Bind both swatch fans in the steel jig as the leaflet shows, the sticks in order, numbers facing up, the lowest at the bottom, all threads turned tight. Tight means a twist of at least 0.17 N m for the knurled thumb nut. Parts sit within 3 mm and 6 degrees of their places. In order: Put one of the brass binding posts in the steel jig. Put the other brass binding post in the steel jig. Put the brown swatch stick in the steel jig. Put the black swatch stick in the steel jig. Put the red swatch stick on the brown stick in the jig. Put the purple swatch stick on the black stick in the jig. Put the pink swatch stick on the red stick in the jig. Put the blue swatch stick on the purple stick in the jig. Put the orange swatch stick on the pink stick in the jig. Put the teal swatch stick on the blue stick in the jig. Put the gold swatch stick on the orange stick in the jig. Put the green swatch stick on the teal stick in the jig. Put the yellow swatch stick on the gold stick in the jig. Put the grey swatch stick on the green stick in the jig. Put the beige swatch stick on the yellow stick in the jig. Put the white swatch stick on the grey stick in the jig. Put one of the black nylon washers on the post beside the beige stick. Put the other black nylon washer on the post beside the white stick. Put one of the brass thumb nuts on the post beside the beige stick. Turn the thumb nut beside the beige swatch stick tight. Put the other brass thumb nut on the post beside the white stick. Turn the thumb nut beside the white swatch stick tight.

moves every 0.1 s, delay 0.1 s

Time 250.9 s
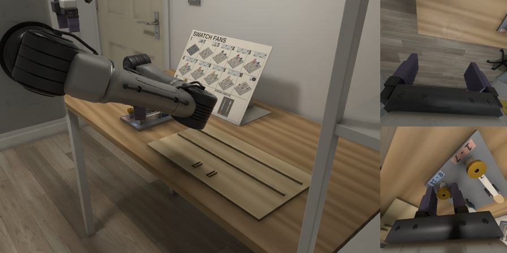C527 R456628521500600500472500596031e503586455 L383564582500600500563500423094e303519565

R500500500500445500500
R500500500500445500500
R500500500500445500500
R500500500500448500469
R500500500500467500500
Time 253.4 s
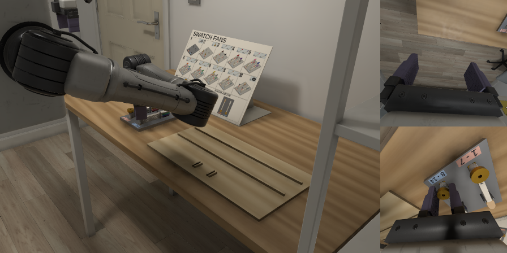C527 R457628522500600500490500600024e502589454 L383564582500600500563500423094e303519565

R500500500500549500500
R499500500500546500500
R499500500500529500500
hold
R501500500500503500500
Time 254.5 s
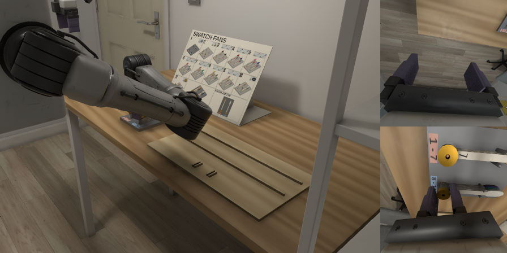C527 R456627522500600500557500582036e499595453 L383564582500600500563500423094e303519565

hold
hold
R500494500
R500487500500499500500
R498475498500494500500
R495465496500487500540e512472508
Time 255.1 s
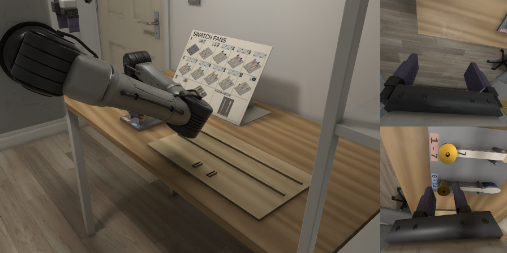C527 R456622521500600500554500584036e500593454 L383564582500600500563500423094e303519565

R490458492500475500540e521448512
R486457489500465500540e521440512
R483458486500459500540e516441510
R481461485500457500540e510450508
R482470485500457500540
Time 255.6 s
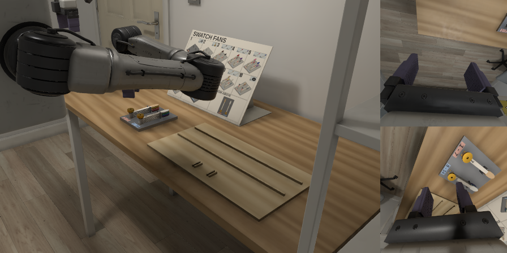C527 R450602516501600501504499600052e507570459 L383564582500600500563500423094e303519565

R483481486499460500537e501477505
R487491490499470500500e501477504
R492497494500480500500e500483503
R497500497
R499499499500497501500
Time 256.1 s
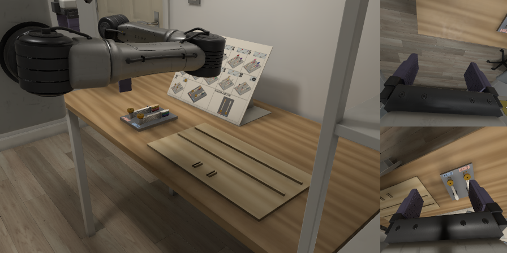C527 R443595510501600501450500587094e508556462 L383564582500600500563500423094e303519565

hold
R500500500
hold
hold
hold
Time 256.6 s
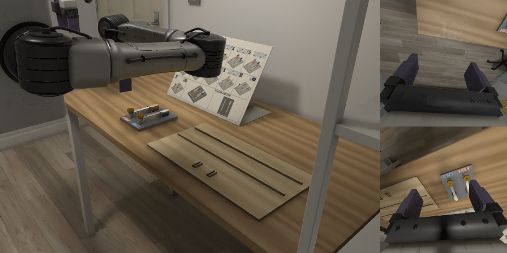C527 R443595510500600500450500586094e508556461 L383564582500600500563500423094e303519565

hold
hold
hold
hold
hold
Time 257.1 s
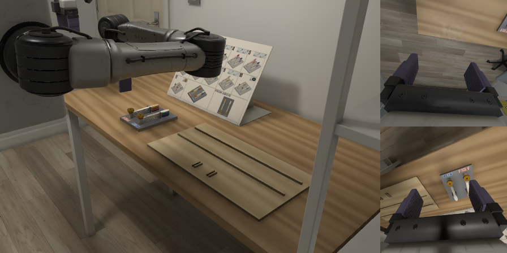C527 R443595510500600500450500586094e508556461 L383564582500600500563500423094e303519565

done
